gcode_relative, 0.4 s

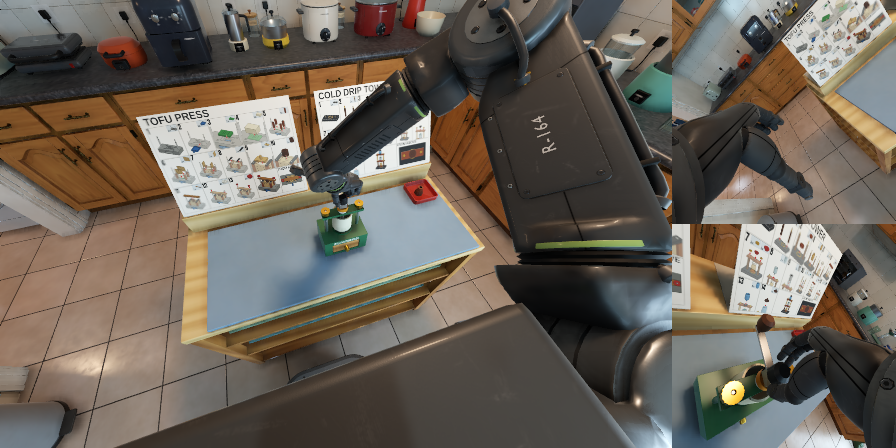R 516 -160 1001, -1 0 -100, 62 -79 0, 34, tips 12 17 104, 20 63 105, 5 63 105, -9 34 49, -18 35 44. L 325 490 1186, 0 0 -100, -100 0 0, 81, tips 13 10 103, 18 -89 104, 3 -89 105, -11 -90 102, -24 -88 86. Base. Head -17 54. Camera 122 -18 1465, 56 -17 -81, -29 -96 0

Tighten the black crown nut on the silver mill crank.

T1 G91 G1 X-0.2 Y0.0 Z-0.1 A0.3 B-0.3 C48.8 S35.7
T1 M100 (middle) 0.0 -1.3 0.8
T1 M100 (little) 0.8 -0.7 3.1
T2 G91 G1 X-0.1 Y-0.4 Z0.2
